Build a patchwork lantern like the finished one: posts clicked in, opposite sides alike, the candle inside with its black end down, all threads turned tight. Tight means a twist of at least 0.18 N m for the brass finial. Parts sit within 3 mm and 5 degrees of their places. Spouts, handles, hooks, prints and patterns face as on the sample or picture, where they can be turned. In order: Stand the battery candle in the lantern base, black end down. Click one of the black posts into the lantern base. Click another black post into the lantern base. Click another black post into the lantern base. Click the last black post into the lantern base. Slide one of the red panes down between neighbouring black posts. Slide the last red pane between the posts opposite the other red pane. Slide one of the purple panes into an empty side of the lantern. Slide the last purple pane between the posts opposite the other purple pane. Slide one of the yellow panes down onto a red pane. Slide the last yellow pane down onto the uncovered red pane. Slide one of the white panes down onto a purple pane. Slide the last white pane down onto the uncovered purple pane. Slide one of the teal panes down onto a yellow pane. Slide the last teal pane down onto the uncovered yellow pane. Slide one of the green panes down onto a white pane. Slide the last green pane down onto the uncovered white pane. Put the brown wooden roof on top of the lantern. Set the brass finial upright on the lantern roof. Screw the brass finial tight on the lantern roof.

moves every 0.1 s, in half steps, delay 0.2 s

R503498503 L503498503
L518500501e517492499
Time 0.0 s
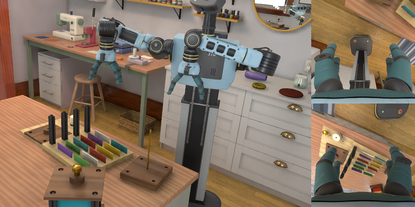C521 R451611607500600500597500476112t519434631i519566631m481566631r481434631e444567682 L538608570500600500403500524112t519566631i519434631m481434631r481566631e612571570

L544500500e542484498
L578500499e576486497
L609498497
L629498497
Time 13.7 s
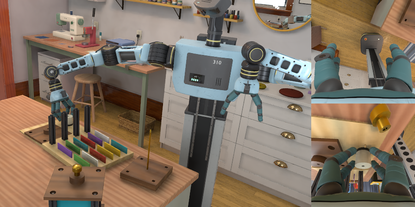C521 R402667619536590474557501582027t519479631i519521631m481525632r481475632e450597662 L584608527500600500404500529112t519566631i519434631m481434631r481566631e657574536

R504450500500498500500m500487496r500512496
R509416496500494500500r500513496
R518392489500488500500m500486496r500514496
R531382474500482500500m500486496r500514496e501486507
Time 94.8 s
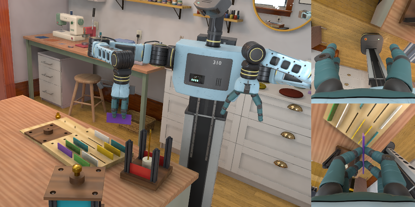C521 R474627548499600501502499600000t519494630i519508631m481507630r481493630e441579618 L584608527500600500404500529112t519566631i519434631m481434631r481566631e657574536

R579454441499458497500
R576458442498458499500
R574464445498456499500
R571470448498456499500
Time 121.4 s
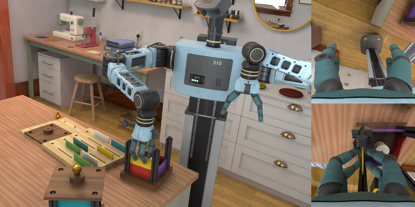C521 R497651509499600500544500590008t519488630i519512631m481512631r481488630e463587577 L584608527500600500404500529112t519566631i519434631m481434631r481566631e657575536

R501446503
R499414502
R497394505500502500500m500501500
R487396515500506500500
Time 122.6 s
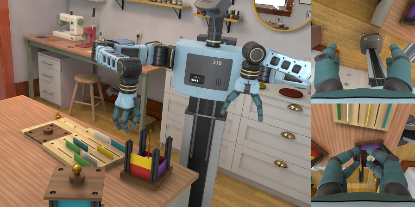C521 R479630527500600499556501583014t519485631i519515631m481515631r481485631e449578595 L584608527500600500404500529112t519566631i519434631m481434631r481566631e657575536

R430580571500514500500
R442594559500514500500
R457598544500512500500
R475586527502510501500
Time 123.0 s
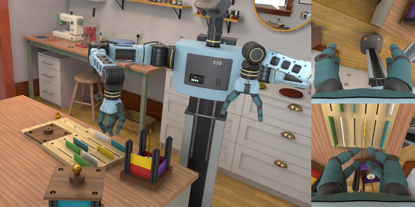C521 R464645541500600499564501577014t519485631i519515631m481515631r481485631e441585615 L584608527500600500404500529112t519566631i519434631m481434631r481566631e657575536

R489564515
R499534506500504500500
R501514503
hold
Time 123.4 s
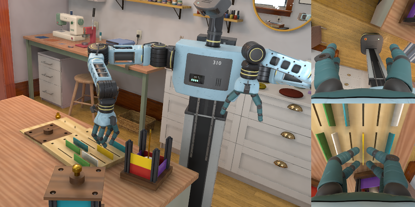C521 R460658545500600500567500574014t519485631i519515631m481515631r481485631e441588618 L584608527500600500404500529112t519566631i519434631m481434631r481566631e657575536

hold
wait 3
R503496499
hold
hold
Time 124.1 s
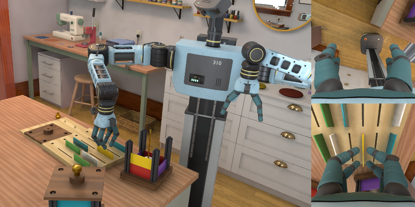C521 R460659545500600500568500574014t519485631i519515631m481515631r481485631e441588618 L584608527500600500404500529112t519566631i519434631m481434631r481566631e657575536

hold
R502516501
R503534502502500501500
R503540502
R502532501t500505500i500495500m500496500r500505500e502504488
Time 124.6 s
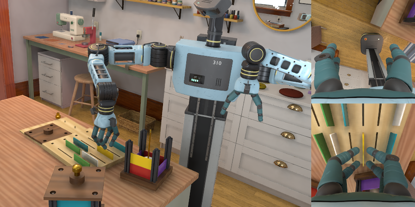C521 R460660544500600500568500574014t519485631i519515631m481515631r481485631e441589617 L584608527500600500404500529112t519566631i519434631m481434631r481566631e657575536

R502518501e501500494
R502508501t500505500i500495500m500496500r500505500e501500494
Rt500505500i500495500m500496500r500506500e500496496
R501500503t500505500i500495500m500496500r500506500
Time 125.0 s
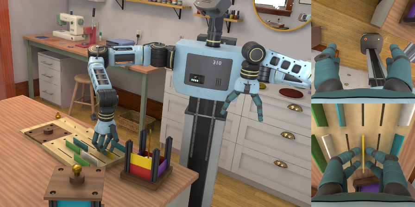C521 R460666544500600500568500574007t519489631i519512631m481512631r481488631e441589615 L584608527500600500404500529112t519566631i519434631m481434631r481566631e657574536

Rt500505500i500495500m500496500r500506500
Rt500501499i500498499m500499500r500502499
Rt500508495i500486493m500488494r500513493
Rt500515491i500475485m500477486r500523485
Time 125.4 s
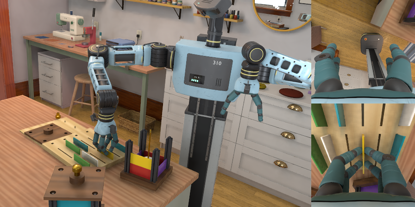C521 R460666544500600500568500574001t519492632i519509632m481510631r481492632e441589615 L584608527500600500404500529112t519566631i519434631m481434631r481566631e657575536

Rt500520488i500469479m500470480r500530479
R502486501t500519489i500470480m500472482r500529481
R502462501
R504432500500498500500
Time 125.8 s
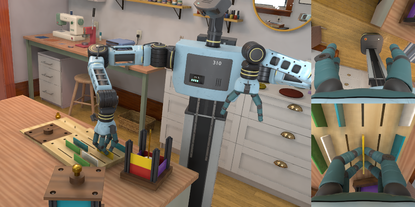C521 R460666544500600500568500574000t519494630i519508631m481508630r481494630e441589615 L584608527500600500404500529112t519566631i519434631m481434631r481566631e657575536

R506406501500494500500
R517388498500490500500
R532380495500488500500
R553384491500486500500
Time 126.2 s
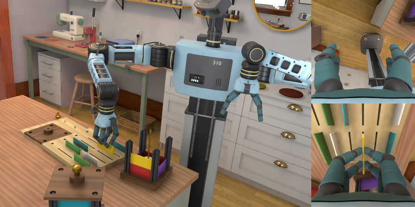C521 R461653544500600500566500575000t519494630i519508631m481508630r481494630e441585618 L584608527500600500404500529112t519566631i519434631m481434631r481566631e657575536

R573394484500484500500
R591412480500484500500
R608430476500486500500
R619450475501486498500e529470420
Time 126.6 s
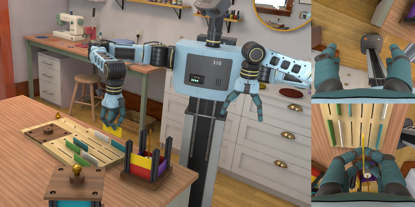C521 R471633542500600499559501581000t519494630i519507631m481508630r481494630e442581612 L584608527500600500404500529112t519566631i519434631m481434631r481566631e657575536

R624462476501486498500
R624474476501486498500
R622484475500486500500
R603500480500488500500
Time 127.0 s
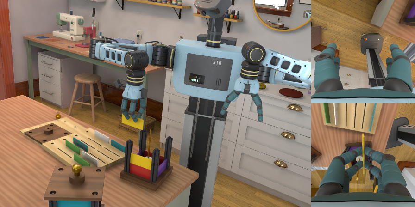C521 R492624537499600500552501585000t519494630i519507631m481508630r481494630e448576597 L584608527500600500404500529112t519566631i519434631m481434631r481566631e657574536

R572516486499490497500
R541520493499494497500
hold
R503504502
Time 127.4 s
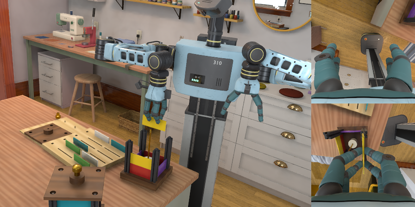C521 R508624533499600500546500589000t519494630i519507631m481508630r481494630e454575588 L585608527500600500404500529112t519566631i519434631m481434631r481566631e657574536

hold
hold
hold
Rt500518490
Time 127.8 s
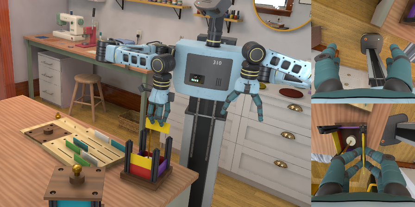C521 R510626533500600500545500589000t519494630i519507631m481508630r481494630e455576586 L584608527500600500404500529112t519566631i519434631m481434631r481566631e657574536

hold
R498500503
hold
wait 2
R501504503
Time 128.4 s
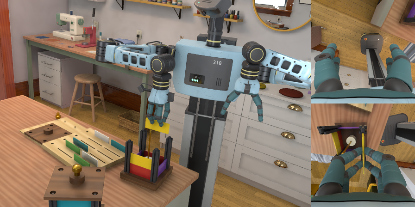C521 R510626533500600500545500589000t519494630i519507631m481508630r481494630e455576586 L584608527500600500404500529112t519566631i519434631m481434631r481566631e657574536

R501508503
R501514503
R501518503
R501524503t500517491i500470480m500472482
R501532503
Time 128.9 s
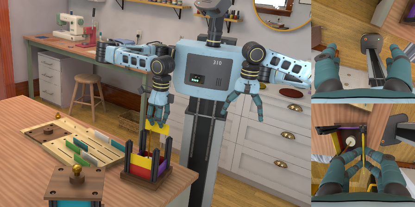C521 R510628533500600500545500589000t519494630i519507631m481508630r481494630e455577586 L584608527500600500404500529112t519566631i519434631m481434631r481566631e657574536

R499552502
R499572502
R499582502
R501582503e503528495
